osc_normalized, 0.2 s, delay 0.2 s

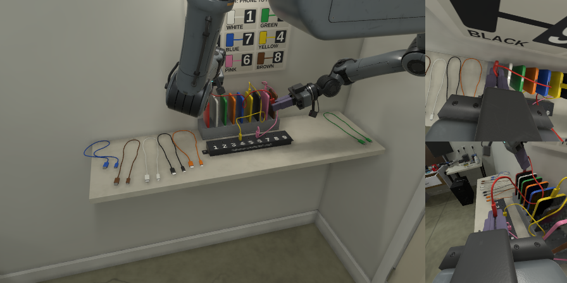R 406 -79 963, 8 94 -32, 100 -9 0, 7. L 560 143 971, 51 -1 -86, -1 -100 0, 6. Base. Camera -553 434 1514, 80 -23 -56, -27 -96 1

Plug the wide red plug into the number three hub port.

[0.000, 0.000, 0.000, 0.000, 0.000, 0.000, 1.00, 0.000, -0.001, -0.003, 0.006, -0.001, 0.000, 0.55, 0.000, 0.000, 0.000]
